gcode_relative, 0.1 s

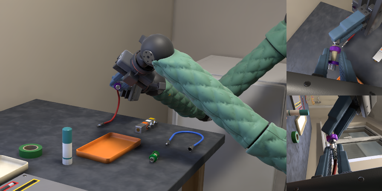R 894 42 1012, 75 63 19, -27 4 96, 12. L 895 87 1015, 35 -72 -61, -82 9 -57, 20. Camera 1172 1429 1352, -25 -93 -26, -97 25 4

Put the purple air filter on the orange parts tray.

T1 G91 G1 X0.0 Y0.0 Z0.0 A0.0 B0.0 C0.0 S27.1
T2 G91 G1 X0.0 Y0.0 Z0.0 A0.0 B0.0 C0.0 S0.0
